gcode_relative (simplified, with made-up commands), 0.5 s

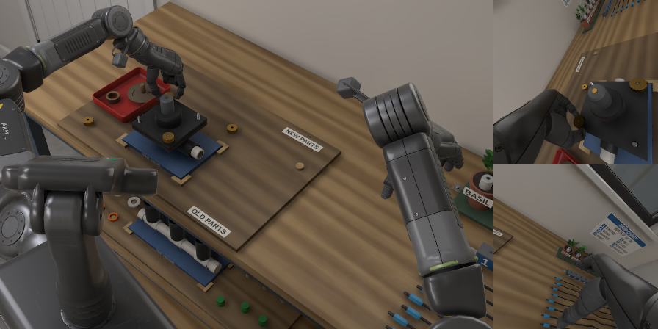R 543 -98 330, 0 0 -100, 100 0 0, 96, tips 15 -12 123, 21 106 124, 4 106 125, -13 107 122, -28 104 102. L 489 543 111, 0 0 -100, -82 57 0, 14, tips 16 -27 124, 16 -66 125, 7 -45 62, -10 -43 56, -22 -42 51. Base. Camera -89 -452 1061, 44 53 -72, 77 -64 0

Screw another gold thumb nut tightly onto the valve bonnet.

T1 G91 G1 X0.0 Y0.3 Z0.1
T2 G91 G1 X-10.7 Y8.1 Z0.9 A0.3 B-0.2 C-0.5 S14.6
T2 M100 (thumb) -1.1 0.1 -0.1
T2 M100 (index) -1.0 -1.5 -0.1
T2 M100 (middle) 0.0 1.4 10.5
T2 M100 (ring) 0.2 2.9 8.1
T2 M100 (little) -0.3 1.2 6.2
